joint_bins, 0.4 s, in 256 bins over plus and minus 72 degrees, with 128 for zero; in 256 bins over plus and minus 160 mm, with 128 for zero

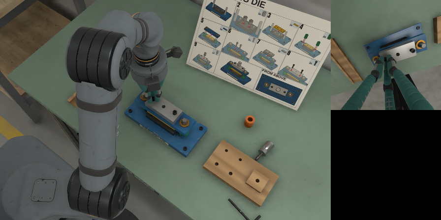R joints 54 -77 25 109 -14 54 167, 470 3 126, 0 0 -100, 36 -93 0, 12. Torso joints 784. Camera 111 -365 970, 36 32 -88, 61 -79 -4

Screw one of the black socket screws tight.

126 130 127 129 128 128 73 54 128
